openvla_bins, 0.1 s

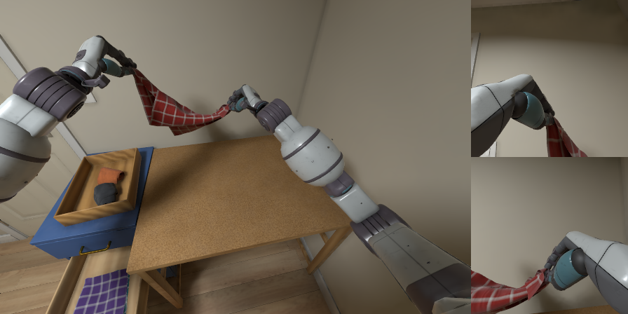R -18 -216 745, -64 12 76, 16 -94 29, 0, tips 22 51 151, 29 71 154, 6 70 154. L -332 -286 560, 28 -19 94, 28 95 11, 0, tips 18 -49 154, 26 -63 154, 6 -61 154. Base. Head -12 41. Camera 1506, 0 -75 -66

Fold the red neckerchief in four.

125 138 132 123 123 136 0 128 128 128 128 128 128 128 128 128 132 125 127 127 120 133 0 128 128 128 128 128 128 128 128 128 128 128 128 128 128
